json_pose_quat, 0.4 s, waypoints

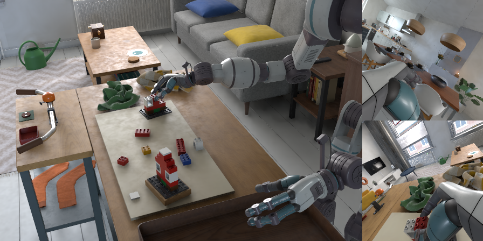R 399 -813 96, 81 -19 -55, -26 -96 -6, 14, tips 23 33 153, 23 80 155, 9 56 78. L 762 120 287, 57 -72 -39, -82 -53 -22, 119, tips 21 14 152, 30 -130 154, 6 -130 154. Base. Camera 1413 650 1030, -53 -67 -52, -77 64 -4
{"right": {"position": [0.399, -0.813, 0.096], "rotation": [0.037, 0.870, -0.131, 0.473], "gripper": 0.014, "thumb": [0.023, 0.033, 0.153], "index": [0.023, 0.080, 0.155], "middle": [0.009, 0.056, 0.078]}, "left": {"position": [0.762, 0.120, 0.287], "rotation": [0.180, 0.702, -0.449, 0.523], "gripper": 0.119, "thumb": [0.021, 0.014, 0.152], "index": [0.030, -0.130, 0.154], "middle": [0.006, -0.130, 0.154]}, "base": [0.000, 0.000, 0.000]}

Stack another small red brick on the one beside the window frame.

{"right": {"position": [0.399, -0.812, 0.100], "gripper": 0.016, "thumb": [0.023, 0.032, 0.153], "index": [0.023, 0.081, 0.155]}, "left": {"thumb": [0.021, 0.013, 0.152]}}
